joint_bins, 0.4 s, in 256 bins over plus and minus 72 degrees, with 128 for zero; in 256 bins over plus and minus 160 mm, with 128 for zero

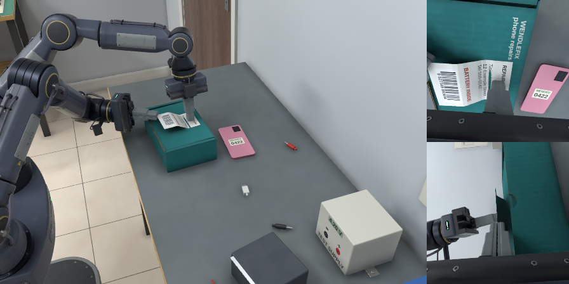R joints -57 73 -2 80 -98 94 45, 516 110 94, 87 -49 0, -1 0 -100, 0. L joints -13 52 3 50 -12 80 -70, 617 75 89, 1 -18 -98, 100 5 0, 0. Torso joints 379. Base. Camera 347 -945 810, 25 75 -61, 94 -33 -2

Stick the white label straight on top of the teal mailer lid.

128 127 128 127 128 128 127 35 128 128 128 128 128 128 128 1 128 128 128 128
